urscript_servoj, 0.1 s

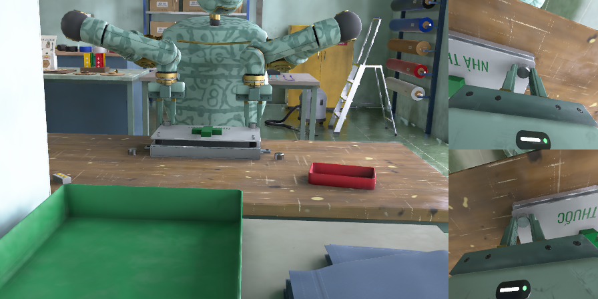R joints 126 38 -110 140 -110 87 -110, 350 -135 78, 0 0 -100, -3 100 0, 26. L joints 129 38 -114 140 120 -83 124, 349 141 77, 0 0 -100, -5 100 0, 26. Torso joints 204. Base. Camera 1954 113 377, -97 -4 -24, -4 100 2
servoj([2.1909, 0.6691, -1.9210, 2.4370, -1.9126, 1.5228, -1.9146]) # right
rq_move(195) # right
servoj([2.2581, 0.6618, -1.9931, 2.4495, 2.0997, -1.4550, 2.1608]) # left
rq_move(195) # left
set_torso([0.204])
set_base([0.000, 0.000, 0.0000])

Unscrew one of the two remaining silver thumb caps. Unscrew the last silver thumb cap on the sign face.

servoj([2.2095, 0.6651, -1.9391, 2.4361, -1.8913, 1.5073, -2.1354]) # right
rq_move(255) # right
servoj([2.2921, 0.6533, -2.0267, 2.4538, 2.0957, -1.4178, 2.3569]) # left
rq_move(255) # left
set_base([0.000, 0.000, -0.0002])
